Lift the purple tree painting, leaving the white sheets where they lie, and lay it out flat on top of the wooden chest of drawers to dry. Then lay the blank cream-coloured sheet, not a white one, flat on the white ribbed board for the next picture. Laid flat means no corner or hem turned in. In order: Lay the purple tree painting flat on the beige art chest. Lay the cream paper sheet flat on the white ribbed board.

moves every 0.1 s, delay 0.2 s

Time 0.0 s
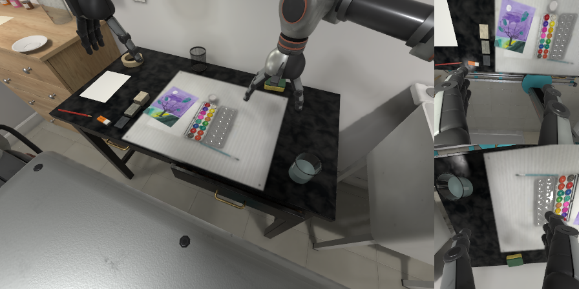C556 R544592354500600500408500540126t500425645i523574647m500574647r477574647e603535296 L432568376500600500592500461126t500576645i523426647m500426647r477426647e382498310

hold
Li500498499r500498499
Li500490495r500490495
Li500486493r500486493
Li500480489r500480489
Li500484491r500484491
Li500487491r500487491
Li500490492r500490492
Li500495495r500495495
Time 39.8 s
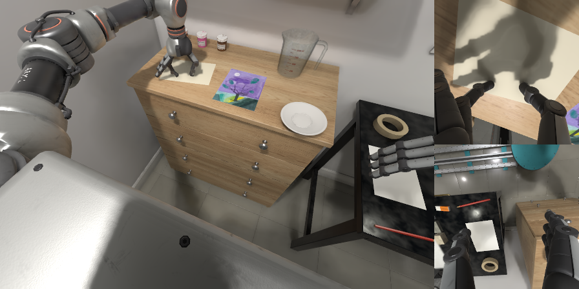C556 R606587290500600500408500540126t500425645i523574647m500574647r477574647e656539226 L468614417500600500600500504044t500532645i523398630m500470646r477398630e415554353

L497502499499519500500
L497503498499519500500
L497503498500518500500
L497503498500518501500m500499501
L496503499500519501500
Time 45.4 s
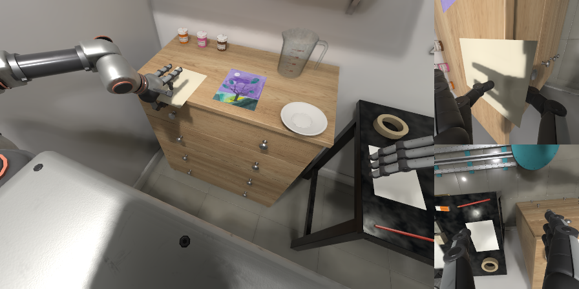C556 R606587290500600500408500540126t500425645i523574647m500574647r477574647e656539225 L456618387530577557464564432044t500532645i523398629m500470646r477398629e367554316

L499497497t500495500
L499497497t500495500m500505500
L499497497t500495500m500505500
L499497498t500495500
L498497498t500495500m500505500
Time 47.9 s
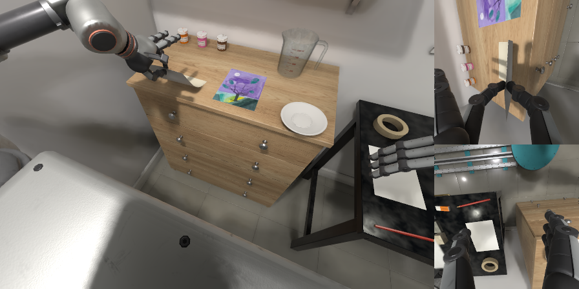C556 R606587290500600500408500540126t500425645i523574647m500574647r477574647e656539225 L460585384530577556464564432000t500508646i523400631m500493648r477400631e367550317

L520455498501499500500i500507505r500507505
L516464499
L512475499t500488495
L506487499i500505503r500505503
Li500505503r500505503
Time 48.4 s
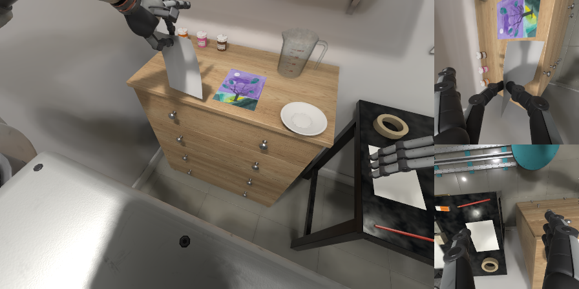C556 R606587290500600500408500540126t500425645i523574647m500574647r477574647e656539226 L471562383529577557465564432000t500508646i523410639m500493649r477410639e376543328

Li500505503r500505503
Li500504502r500504502
hold
Li500502501r500502501
Li500503501r500503501
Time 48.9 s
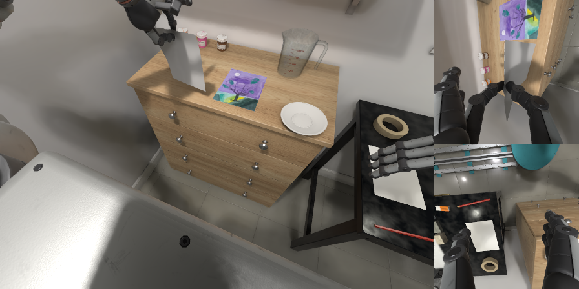C556 R606587290500600500408500540126t500425645i523574647m500574647r477574647e656539225 L472560382529576557465564432000t500507646i523416643m500492649r477416643e378542330

hold
hold
Li500503501r500503501
hold
B500498500
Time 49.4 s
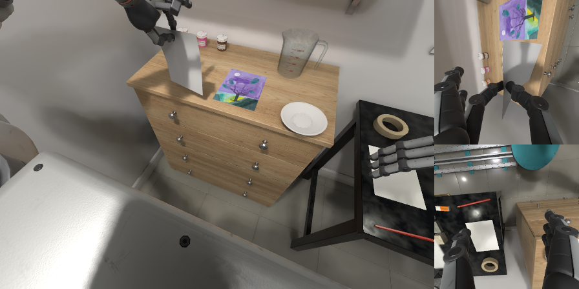C556 R606587290500600500408500540126t500425645i523574647m500574647r477574647e656539225 L472560382529576557465564432000t500507646i523420644m500492649r477420644e378542330

B500495500
B500492500
B500488500
L501500500 B500484500
B500481500
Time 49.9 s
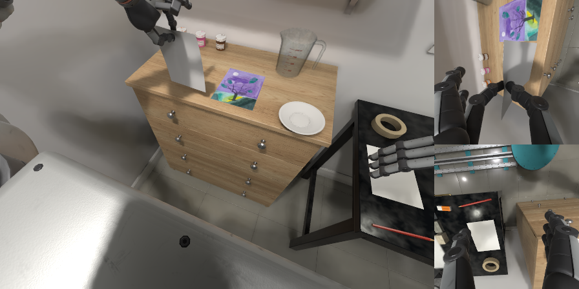C556 R606587290500600500408500540126t500425645i523574647m500574647r477574647e656539226 L472560382529576557465564432000t500507646i523422645m500492649r477422645e378542330

B501477500
B501474500
B500470500
B500467500
B500464500
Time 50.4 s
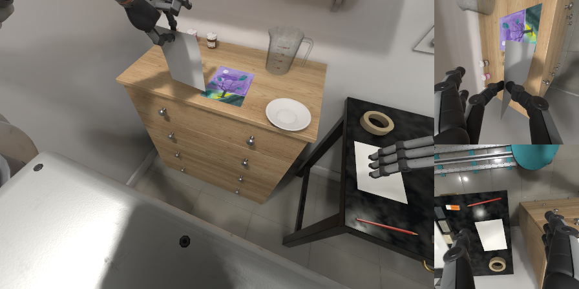C556 R606587290500600500408500540126t500425645i523574647m500574647r477574647e655539226 L472560382529576557465564432000t500507646i523422645m500492649r477422645e377542330

B500461500
B501457500
B501454500
B500451500
B500449501
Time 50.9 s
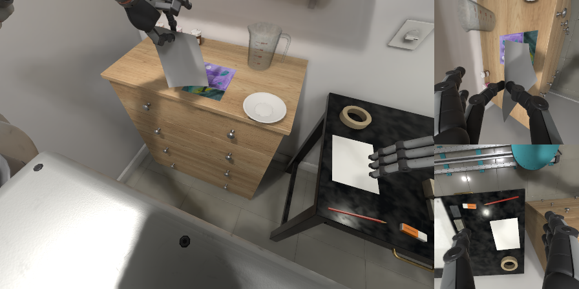C556 R606587290500600500408500540126t500425645i523574647m500574647r477574647e654539226 L472560382529576557465564432000t500507646i523422645m500492649r477422645e376542331

B500446501
B500443500
B501441500
B501439500
B500437500
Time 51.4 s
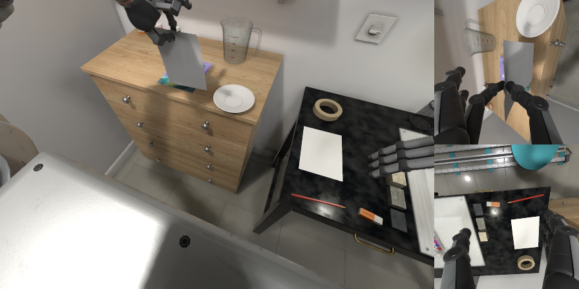C556 R606587290500600500408500540126t500425645i523574647m500574647r477574647e654539227 L472560382529576557465564432000t500507646i523422645m500492649r477422645e376542331

B500435500
B501433500
B501431500
B500429500
B500428501
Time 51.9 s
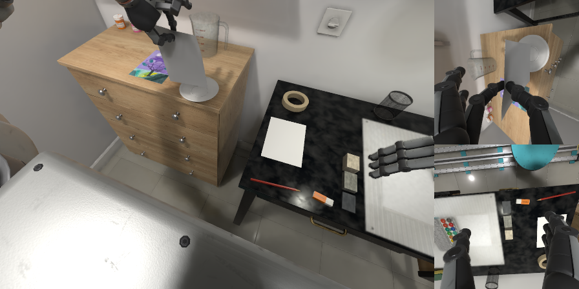C556 R606587290500600500408500540126t500425645i523574647m500574647r477574647e653539227 L472560382529576558465565432000t500507646i523422645m500493649r477422645e375542332

B501427501
B501426500
B500426500
B500425500
B500424500
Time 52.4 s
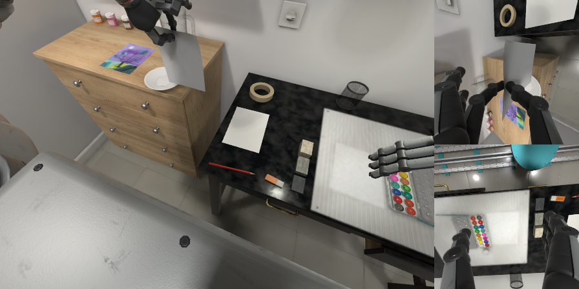C556 R606587290500600500408500540126t500425645i523574647m500574647r477574647e653539227 L472560382529576557465564432000t500507646i523422645m500493649r477422645e375542331

B501424500
B501424500
B500424500
B500424501
B500425501
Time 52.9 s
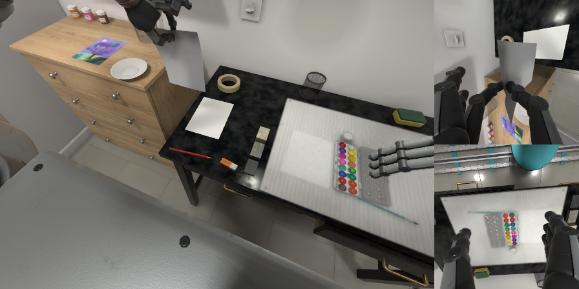C556 R606587290500600500408500540126t500425645i523574647m500574647r477574647e652539227 L471560382529577557465564432000t500507646i523422645m500492649r477422645e374542331

B501426500
B501426500
B500427500
B500428500
B500430500
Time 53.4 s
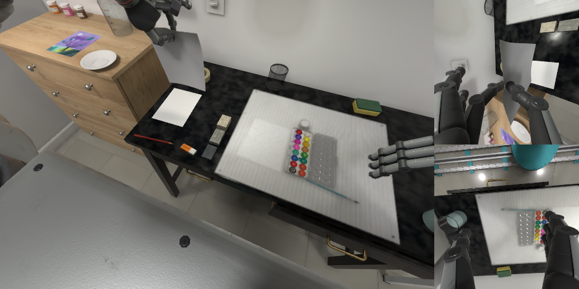C556 R606587290500600500408500540126t500425645i523574647m500574647r477574647e653539227 L471560382529577557465564432000t500507646i523422645m500492649r477422645e375542331

B500431500
B500433500
B500435501
B501437501
B501439500
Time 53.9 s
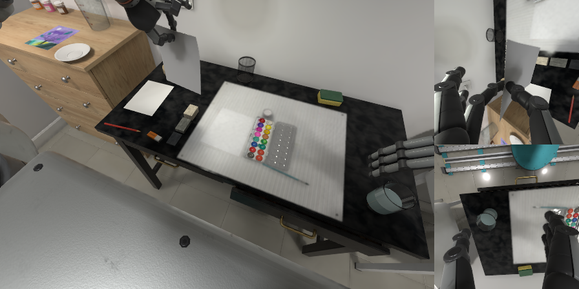C556 R606587290500600500408500540126t500425645i523574647m500574647r477574647e653539227 L471560382529576557465564432000t500507646i523422645m500492649r477422645e375542331

B500441500
B500443500
B500446500
B500449500
B500452500
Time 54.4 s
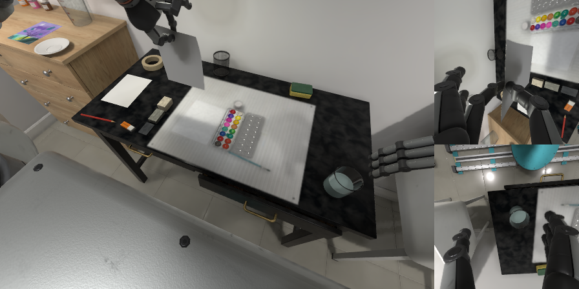C556 R606587290500600500408500540126t500425645i523574647m500574647r477574647e653539227 L471560382529576558465564432000t500507646i523422645m500492649r477422645e375542331

B500454500
B500457500
B500460500
B500464500
B500467500
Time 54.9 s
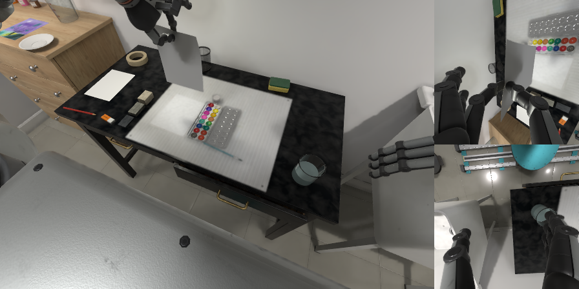C556 R606587290500600500408500540126t500425645i523574647m500574647r477574647e654539226 L471560382529576558465564432000t500507646i523422645m500492649r477422645e376542331

B500471500
B500474501
B500477501
B500481500
B500485499
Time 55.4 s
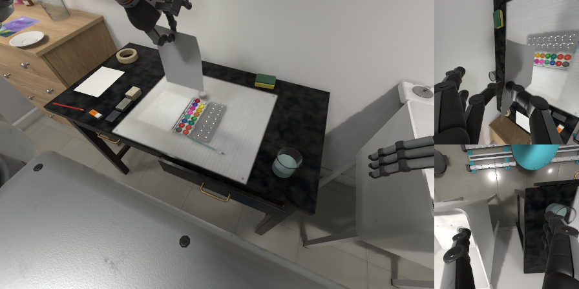C556 R606587290500600500408500540126t500425645i523574647m500574647r477574647e655539226 L471560382529576558465564432000t500507646i523422645m500492649r477422645e377542331

B500488500
B500492500
B500496500
hold
hold
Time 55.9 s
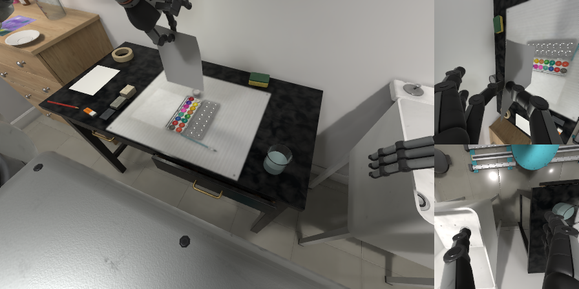C556 R605587290500600500408500540126t500425645i523574647m500574647r477574647e656539226 L471560382529576558465564432000t500507646i523422645m500492649r477422645e378542330

hold
hold
hold
L510505504
L521511508
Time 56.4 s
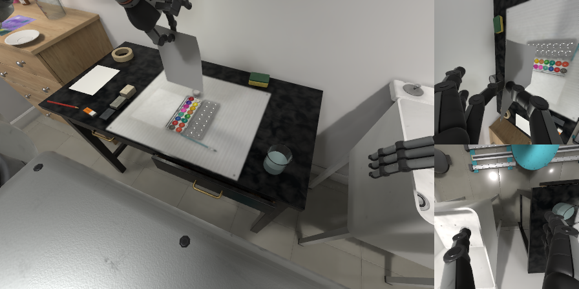C556 R606587290500600500408500540126t500425645i523574647m500574647r477574647e656539225 L472560382529576557465564432000t500507646i523422645m500492649r477422645e378542330

L532516513501499500500
L540519516501498499500
L544522517
L544523516501499499500
L543522517502499499500
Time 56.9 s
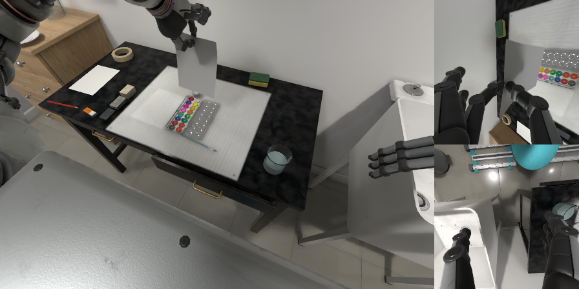C556 R606587290500600500408500540126t500425645i523574647m500574647r477574647e656539226 L487567388529576558466565432000t500507646i523422645m500492649r477422645e389543339

L544522517502499500500
L544522517501498500500
L544522517501498499500
L544522517
L544523516502499499500
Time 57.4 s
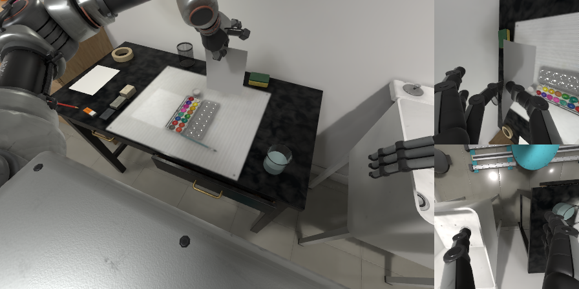C556 R606587290500600500408500540126t500425645i523574647m500574647r477574647e656539226 L510580398527575560468566432000t500508646i523422645m500492649r477422645e411547351

L541526513
L535529507501499499500
L518533493
L501536479500500500500
L490536472499500500500
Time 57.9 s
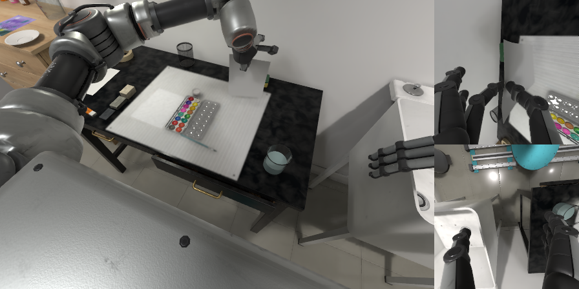C556 R606587290500600500408500540126t500425645i523574647m500574647r477574647e656539225 L531594404527574562471567432000t500508646i523422645m500492649r477422645e432553357

L487536471
L488536471498500501500
L488535471
L488534471498500501500
L488532472497500501500
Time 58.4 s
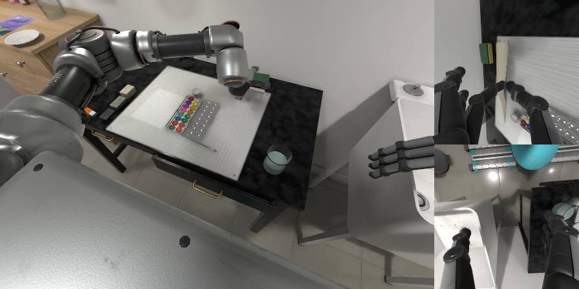C556 R606587290500600500408500540126t500425645i523574647m500574647r477574647e656539225 L527614389526575560470566431000t500508646i523422645m500492649r477422645e429562356

L488529473496500502500
L488528474496500502500
L489526476496500502500
L490524477496500502500
L492520479496500502500
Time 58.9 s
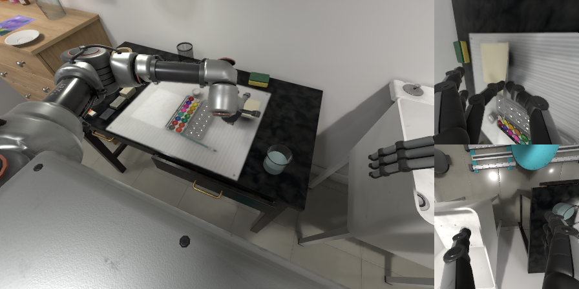C556 R606587290500600500408500540126t500425645i523574647m500574647r477574647e656539225 L520630374524579556469561428000t500508646i523422645m500492649r477422645e425569354

L494515484496500501500
L497509491
hold
L500500500500500501500
hold
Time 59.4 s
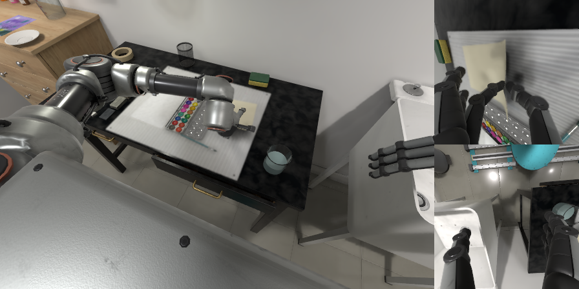C556 R606587290500600500408500540126t500425645i523574647m500574647r477574647e656539225 L517639365523582552467557424000t500508646i523422645m500492649r477422645e423574352

hold
hold
hold
L499499500
hold
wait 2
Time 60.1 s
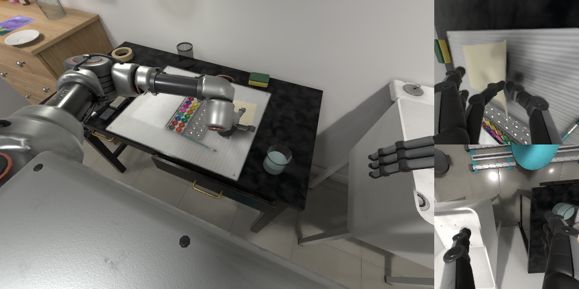C556 R606587290500600500408500540126t500425645i523574647m500574647r477574647e656539225 L516638365522583552467556424000t500508646i523422645m500492649r477422645e423574352

Lt500493496i500498499m500515493r500498499
Lt500510499i500489494m500496497r500489494
Lt500527500i500483490m500474499r500483490
Lt500532500i500481488m500468499r500481488
Li500484489m500469500r500484489
Lt500518499m500483499
Lt500513499
Lt500512499i500498498r500498498
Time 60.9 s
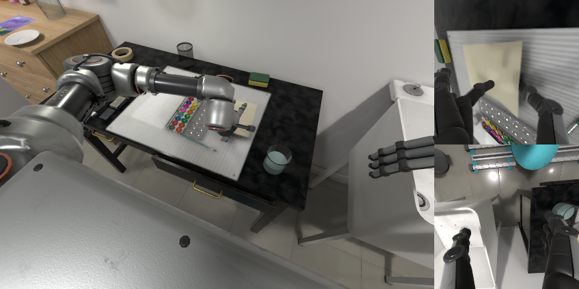C556 R606587290500600500408500540126t500425645i523574647m500574647r477574647e656539225 L516638366522583552467556424048t500531646i523403634m500466648r477403634e423574352

Lt500512499
Lt500513499
Lt500513500
Lt500513500
Lt500513500
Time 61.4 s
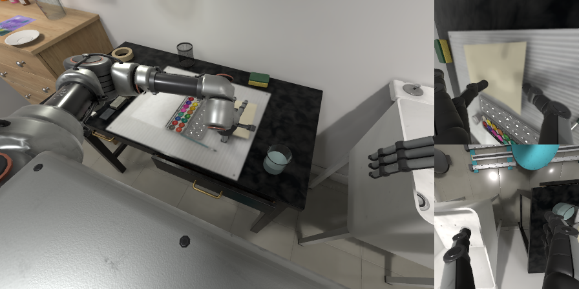C556 R606587290500600500408500540126t500425645i523574647m500574647r477574647e656539226 L516638366522583552467556424061t500538644i523398629m500459647r477398629e423574352

Lt500513500
L498503496t500514501
L495501489
L492500484t500514501
L491499481
L492492482
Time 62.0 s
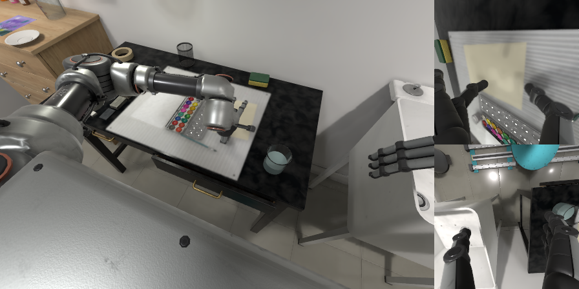C556 R606587290500600500408500540126t500425645i523574647m500574647r477574647e656539226 L516637364522583552467556424066t500542644i523398629m500459647r477398629e423573352

L493482485t500508500
L495470488t500498500
L496463489t500492500
L496460490t500490500
L495461489
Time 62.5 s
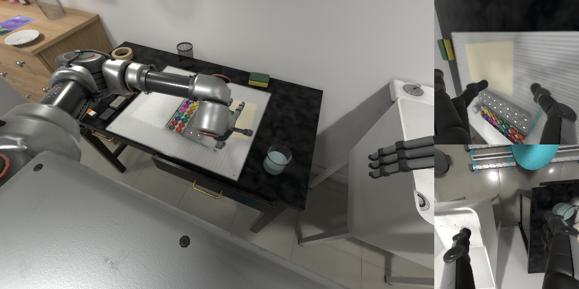C556 R606587290500600500408500540126t500425645i523574647m500574647r477574647e656539225 L512629355522583552467556424076t500553645i523398629m500459647r477398629e421570352

L495466489
L496474491
L498485494
L499494498
hold
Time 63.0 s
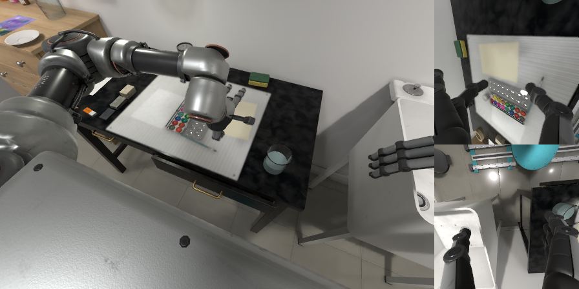C556 R606587290500600500408500540126t500425645i523574647m500574647r477574647e656539226 L509610349522583552467556424067t500544645i523398629m500459647r477398629e421561354

hold
hold
hold
hold
hold
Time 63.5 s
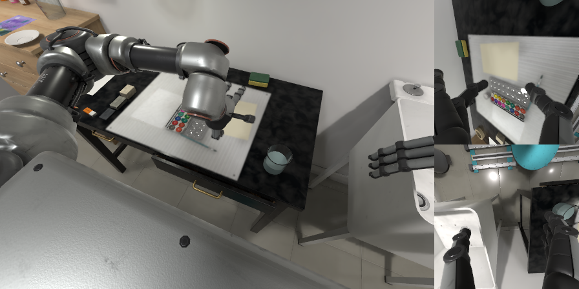C556 R606587290500600500408500540126t500425645i523574647m500574647r477574647e656539225 L509608349522583552467556424067t500543645i523398629m500459647r477398629e421560354

hold
hold
hold
hold
hold
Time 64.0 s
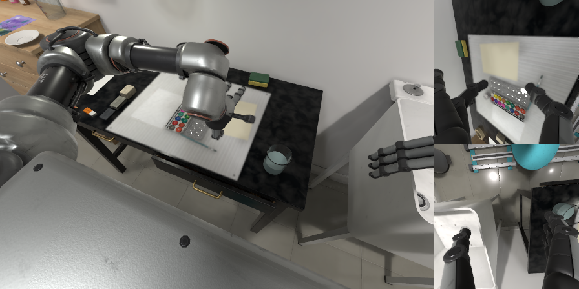C556 R606587290500600500408500540126t500425645i523574647m500574647r477574647e656539225 L509608349522583552467556424067t500543645i523398629m500459647r477398629e421560354

done
